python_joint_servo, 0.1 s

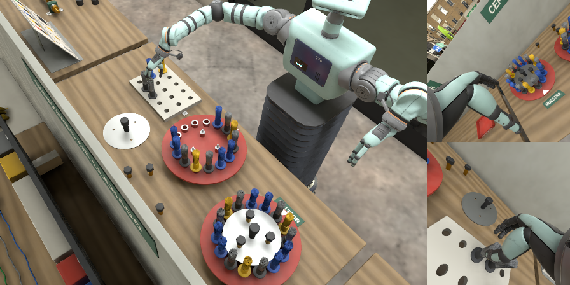R joints 27 76 -23 88 85 -65 38, 513 -484 160, 0 1 -100, 100 -8 0, 36, tips 12 15 104, 20 64 106, 5 63 106. L joints -6 102 47 109 133 -107 60, 360 419 460, 0 0 -100, -100 0 0, 81, tips 13 10 103, 18 -89 104, 3 -90 105. Torso joints 338. Base. Camera 1099 582 1291, -40 -44 -80, -78 63 4
right.servo_j([0.472, 1.322, -0.396, 1.542, 1.478, -1.139, 0.656])
right.gripper.move(0.036)
right.move_thumb(0.012, 0.015, 0.104)
right.move_index(0.020, 0.064, 0.106)
right.move_middle(0.005, 0.063, 0.106)
left.servo_j([-0.096, 1.778, 0.814, 1.896, 2.325, -1.860, 1.041])
left.gripper.move(0.081)
left.move_thumb(0.013, 0.010, 0.103)
left.move_index(0.018, -0.089, 0.104)
left.move_middle(0.003, -0.090, 0.105)
torso.move(0.338)
base.move(0.000, 0.000, 0.000)

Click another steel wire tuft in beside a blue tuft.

right.servo_j([0.504, 1.302, -0.406, 1.447, 1.456, -1.142, 0.661])
right.move_index(0.020, 0.063, 0.106)
left.servo_j([-0.096, 1.778, 0.815, 1.897, 2.326, -1.862, 1.042])
